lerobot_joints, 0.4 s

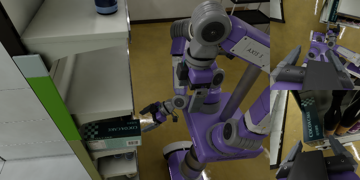R joints -21 32 21 141 -115 57 139, 405 -2 171, 75 -1 -67, -3 -100 -2, 94. L joints -107 13 -92 70 -7 115 11, 293 160 545, 0 0 -100, 0 -100 0, 94. Torso joints 415. Camera 469 494 950, -4 -68 -74, -100 9 -3
{"right_j1.pos": -21.0, "right_j2.pos": 32.1, "right_j3.pos": 20.8, "right_j4.pos": 141.0, "right_j5.pos": -114.8, "right_j6.pos": 56.9, "right_j7.pos": 139.5, "right_grip.pos": 100, "left_j1.pos": -107.0, "left_j2.pos": 13.4, "left_j3.pos": -92.4, "left_j4.pos": 70.0, "left_j5.pos": -6.7, "left_j6.pos": 115.1, "left_j7.pos": 11.3, "left_grip.pos": 100, "t1.pos": 415.0}

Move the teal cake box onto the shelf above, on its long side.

{"right_j1.pos": -21.0, "right_j2.pos": 34.3, "right_j3.pos": 19.9, "right_j4.pos": 141.6, "right_j5.pos": -119.5, "right_j6.pos": 58.9, "right_j7.pos": 141.7, "right_grip.pos": 100, "left_j1.pos": -106.8, "left_j2.pos": 13.4, "left_j3.pos": -92.3, "left_j4.pos": 70.0, "left_j5.pos": -6.6, "left_j6.pos": 115.1, "left_j7.pos": 11.2, "left_grip.pos": 100, "t1.pos": 415.0}
